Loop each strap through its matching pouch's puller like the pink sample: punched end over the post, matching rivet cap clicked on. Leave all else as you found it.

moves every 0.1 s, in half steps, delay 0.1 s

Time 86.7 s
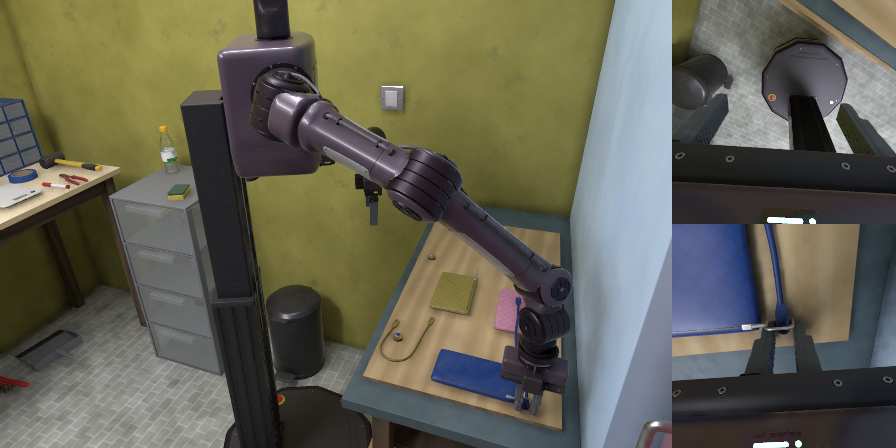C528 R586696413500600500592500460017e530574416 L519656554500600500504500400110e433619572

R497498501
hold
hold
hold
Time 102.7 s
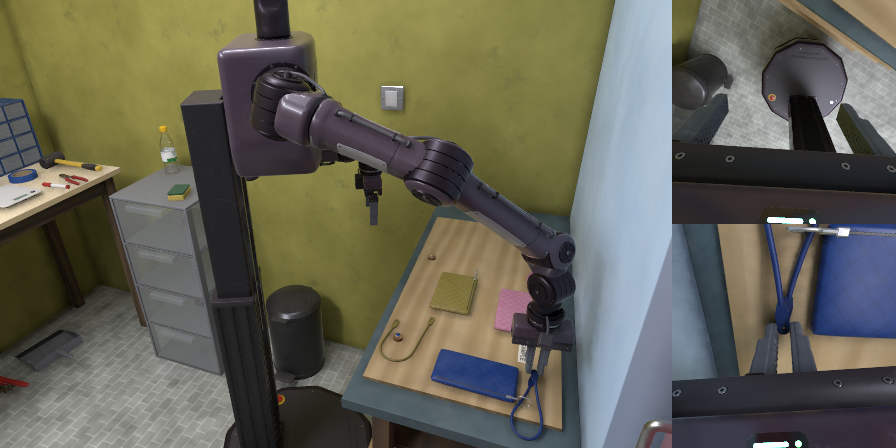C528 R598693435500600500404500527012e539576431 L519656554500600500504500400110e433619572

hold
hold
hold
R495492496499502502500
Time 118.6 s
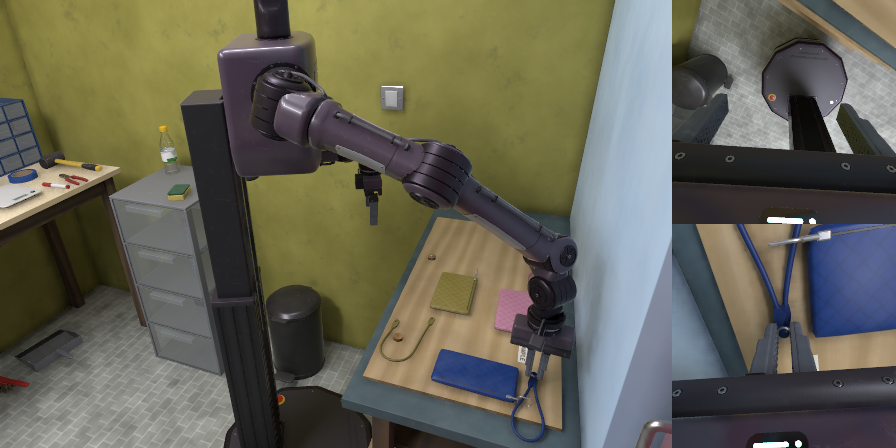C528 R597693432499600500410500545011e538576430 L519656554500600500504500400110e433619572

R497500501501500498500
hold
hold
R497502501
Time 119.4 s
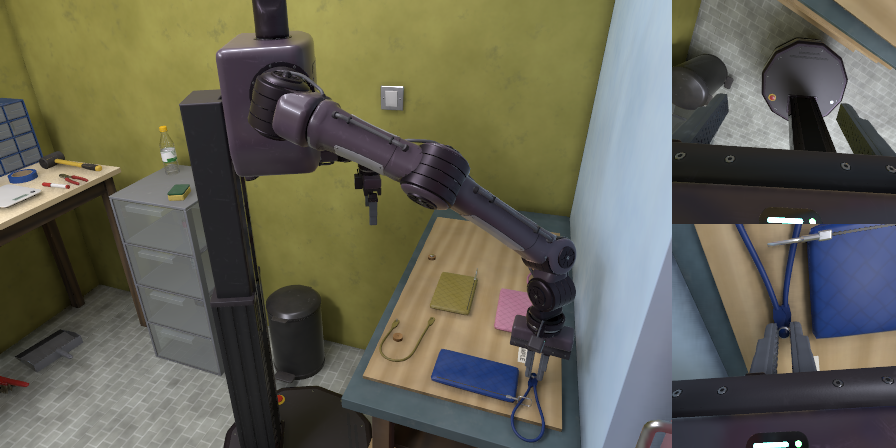C528 R597694432500600500411500545011e538577430 L519656554500600500504500400110e433619572

R496520501
R496522501
R496522501
hold
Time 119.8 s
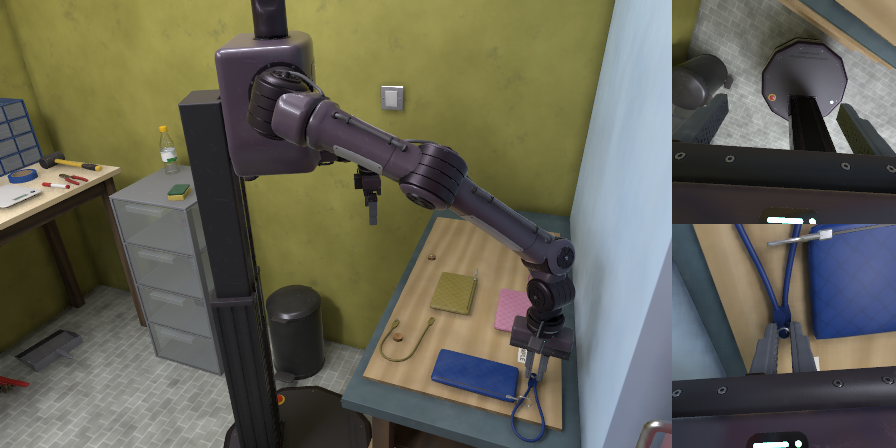C528 R597694432501600500411501545011e538578431 L519656554500600500504500400110e433619571

hold
R496516501
R496508501
R496500501
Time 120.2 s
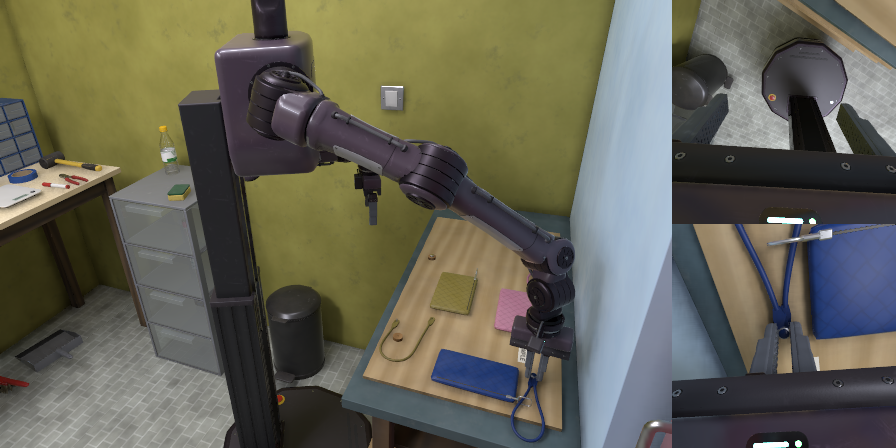C528 R597694432500600500411500545011e538577431 L519656554500600500504500400110e433619571

R496494501
R496486501
R495480502
hold
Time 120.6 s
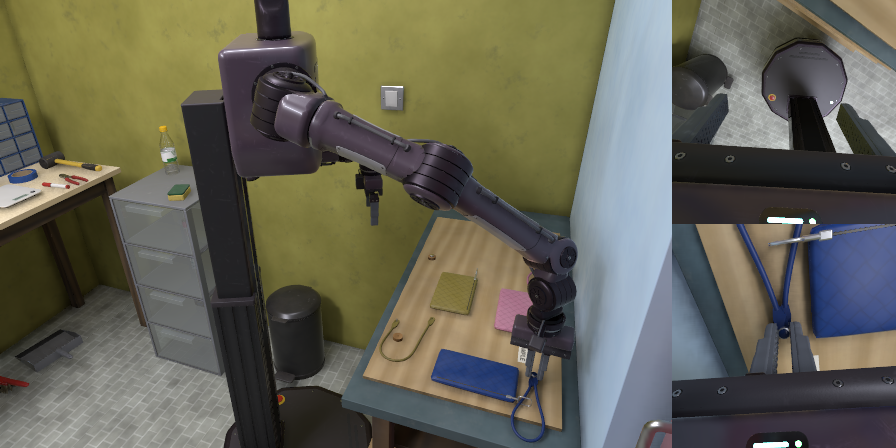C528 R597692432500600500410500545011e537575428 L519656554500600500504500400110e433619572

hold
hold
R499498502
hold
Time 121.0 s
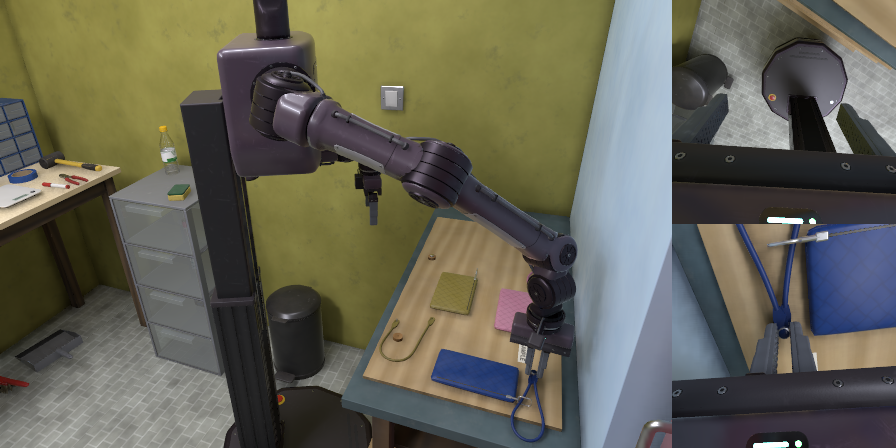C528 R597692432500600500410500545011e537575428 L519656554500600500504500400110e433619572

R497504501
R496510501500500500510
R495508502500500500508
hold
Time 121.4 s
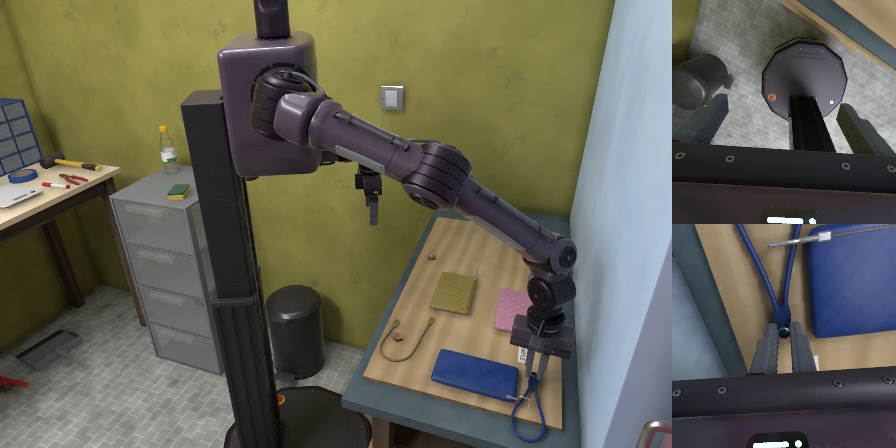C528 R596694432500600500410500545011e537576429 L519656554500600500504500400110e433619572

R499498502
hold
hold
R497494501
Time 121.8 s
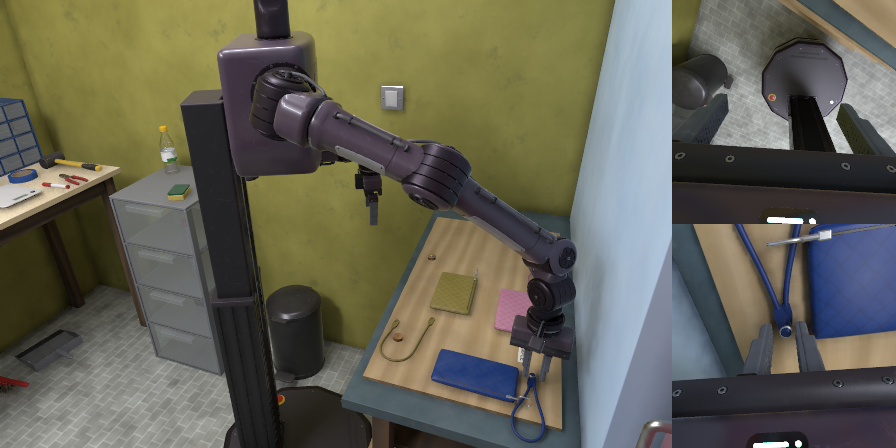C528 R597694432500600500410500545021e538576429 L519656554500600500504500400110e433619572

R497478501
R496458501
R491436501
R487418500
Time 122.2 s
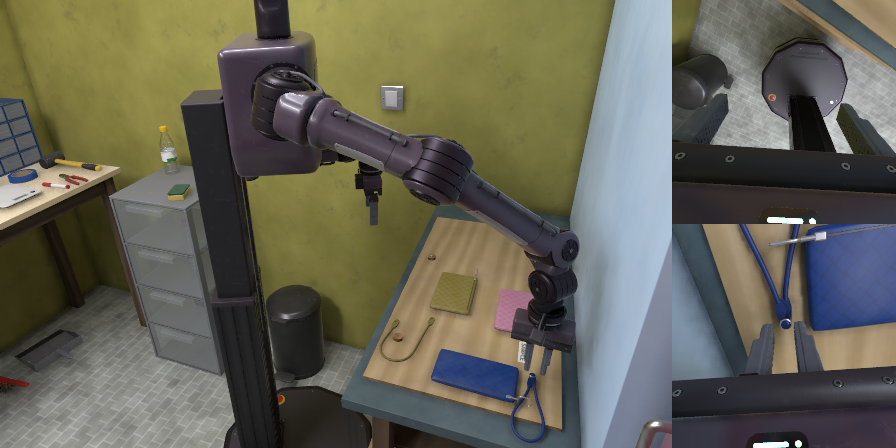C528 R596685432500600500411500545019e537570423 L519656554500600500504500400110e433619572

R477408498
R465404498
R456404499
R452406498
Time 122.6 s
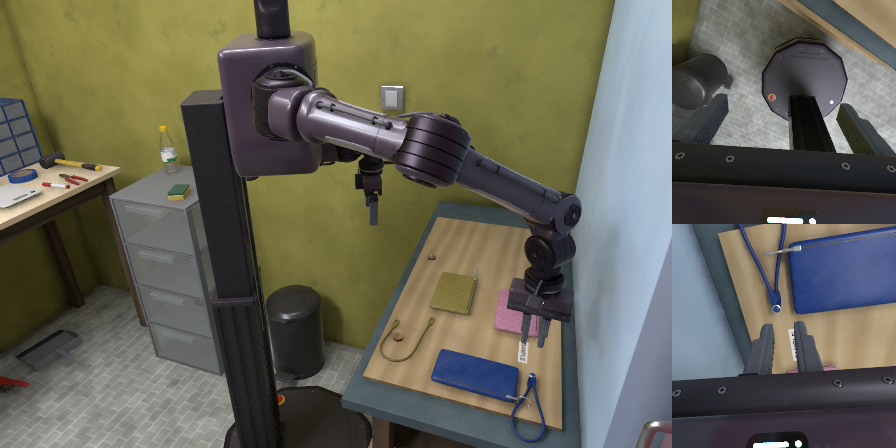C528 R590665432501600500410501545019e529556410 L519656554500600500504500400110e433619572

R452408498
R454408499
R456414499
R458424498
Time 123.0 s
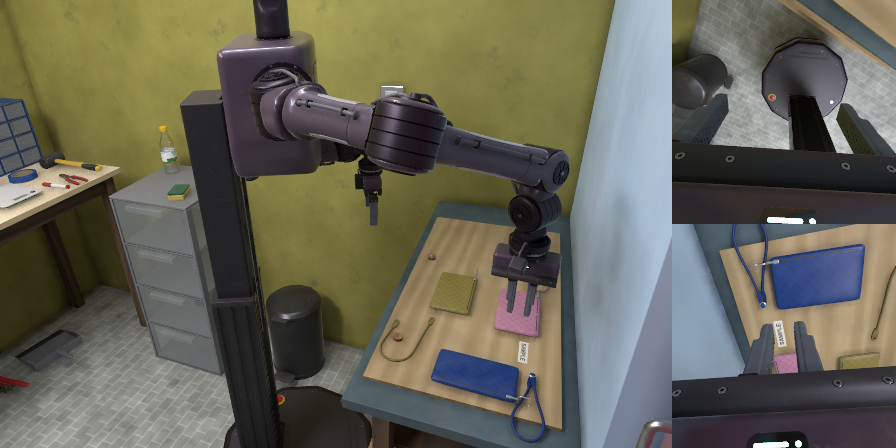C528 R580645431501600500410501544019e518548400 L519656554500600500504500400110e433619572

R466438499e474474484
R475456500e486482493
R487476502
hold
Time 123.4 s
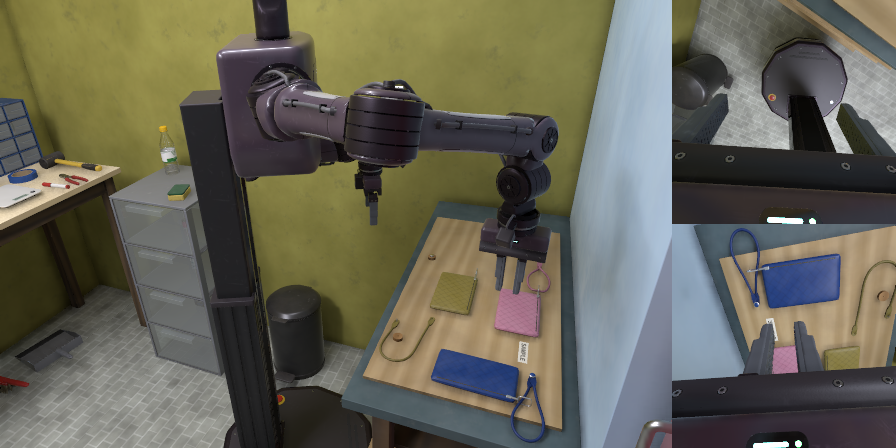C528 R575635430500600500410500545019e513545396 L519656554500600500504500400110e433619571

hold
hold
B500500499
B500503491
